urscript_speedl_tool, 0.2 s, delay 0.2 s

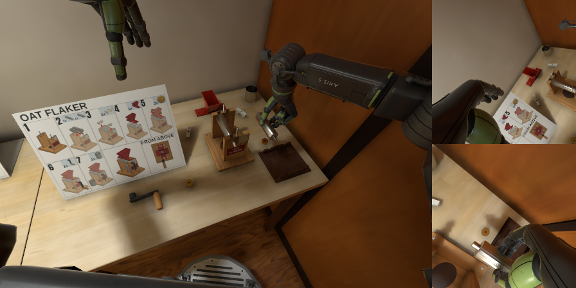R 169 452 442, -42 89 -16, 84 45 30, 25, tips 15 30 124, 24 70 125, 6 70 125, -10 43 56, -22 42 51. L -150 170 339, 0 100 0, -9 0 -100, 96, tips 15 12 123, 21 -106 124, 4 -106 125, -13 -107 122, -28 -104 102. Base. Head 5 52. Camera 1421, 0 79 62, 100 0 0

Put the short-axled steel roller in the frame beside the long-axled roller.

speedl(in_tool([0.073, -0.123, 0.003, 0.69, -0.01, 0.01]), a=5) # right
rq_move(228) # right
set_thumb([0.000, 0.000, 0.000]) # right
set_index([0.000, 0.000, 0.000]) # right
set_middle([0.000, 0.000, 0.000]) # right
set_ring([0.000, 0.000, 0.000]) # right
set_little([0.000, 0.000, 0.000]) # right
speedl(in_tool([0.000, 0.000, 0.000, 0.00, 0.00, 0.00]), a=5) # left
rq_move(0) # left
set_thumb([0.000, 0.000, 0.000]) # left
set_index([0.000, 0.000, 0.000]) # left
set_middle([0.000, 0.000, 0.000]) # left
set_ring([0.000, 0.000, 0.000]) # left
set_little([0.000, 0.000, 0.000]) # left
set_base([0.000, 0.000, 0.00])
set_head([0.00, 0.00])
